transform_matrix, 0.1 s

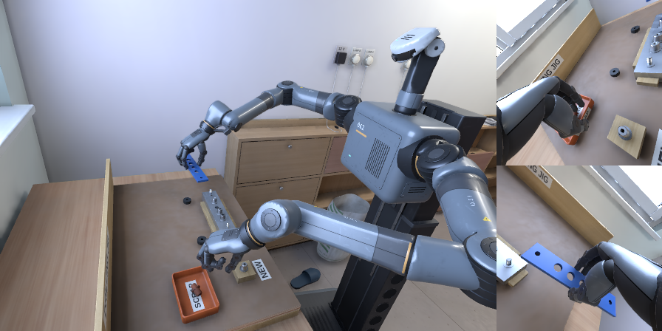R 658 -267 137, 1 1 -100, 96 29 1, 36, tips 17 20 123, 26 72 125, 6 73 124, -14 43 56. L 612 210 110, 4 -2 -100, -92 40 -5, 25, tips 17 -26 123, 25 -67 124, 6 -68 124, -13 -40 66. Base. Camera 711 678 637, -25 -85 -46, -97 22 12
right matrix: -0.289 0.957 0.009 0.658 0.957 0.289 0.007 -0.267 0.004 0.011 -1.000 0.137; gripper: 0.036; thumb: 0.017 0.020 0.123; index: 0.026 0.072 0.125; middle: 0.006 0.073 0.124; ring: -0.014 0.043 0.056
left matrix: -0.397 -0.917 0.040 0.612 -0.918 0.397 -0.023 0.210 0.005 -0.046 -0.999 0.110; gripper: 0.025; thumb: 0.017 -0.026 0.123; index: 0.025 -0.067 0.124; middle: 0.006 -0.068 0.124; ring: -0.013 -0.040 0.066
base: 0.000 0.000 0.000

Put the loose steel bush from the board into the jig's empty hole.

right matrix: -0.289 0.957 0.010 0.659 0.957 0.289 0.007 -0.267 0.004 0.011 -1.000 0.137; gripper: 0.022; thumb: 0.018 0.035 0.121; index: 0.025 0.065 0.123; middle: 0.006 0.065 0.122
left matrix: -0.249 -0.967 0.043 0.584 -0.968 0.249 -0.017 0.200 0.005 -0.046 -0.999 0.111; gripper: 0.026; thumb: 0.017 -0.025 0.123; index: 0.025 -0.069 0.125; middle: 0.006 -0.068 0.125; ring: -0.013 -0.041 0.067
